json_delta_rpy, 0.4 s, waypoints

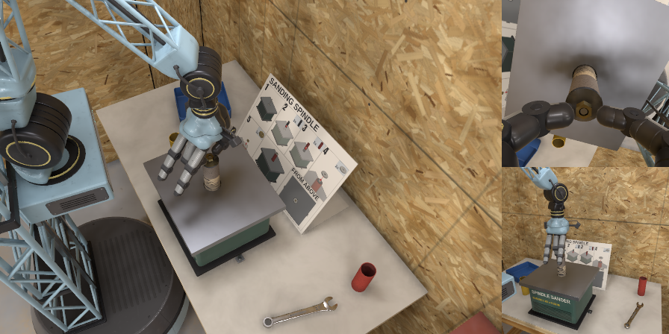R 427 -139 324, 0 0 -100, -91 -41 0, 22, tips 0 -24 158, 30 125 157, 0 22 160, -30 125 157. Camera 265 -768 1183, 23 53 -81, 93 -37 2

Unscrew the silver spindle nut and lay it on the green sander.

{"arm": {"thumb": {"thumb_x": 0.0, "thumb_y": -0.4, "thumb_z": 0.0}, "index": {"index_x": 0.0, "index_y": -0.5, "index_z": 0.7}, "middle": {"middle_x": 0.0, "middle_y": 0.3, "middle_z": -0.2}, "ring": {"ring_x": 0.0, "ring_y": 0.1, "ring_z": 0.3}}}
